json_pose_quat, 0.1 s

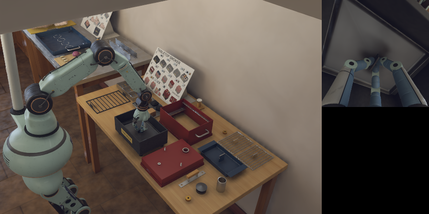R 488 -114 71, -10 0 -100, 1 100 0, 0, tips 0 -10 145, 5 4 145, -5 4 145. Base. Camera -318 -1377 1301, 49 65 -58, 81 -59 2
{"arm": {"position": [0.488, -0.114, 0.071], "rotation": [0.049, -0.006, -0.999, -0.002], "gripper": 0.000, "thumb": [0.000, -0.010, 0.145], "index": [0.005, 0.004, 0.145], "middle": [-0.005, 0.004, 0.145]}, "base": [0.000, 0.000, 0.000]}

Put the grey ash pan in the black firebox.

{"arm": {"position": [0.488, -0.114, 0.051], "rotation": [0.047, -0.006, -0.999, -0.001], "gripper": 0.031, "thumb": [0.000, 0.014, 0.128], "index": [-0.024, -0.014, 0.117], "middle": [0.023, -0.014, 0.117]}}
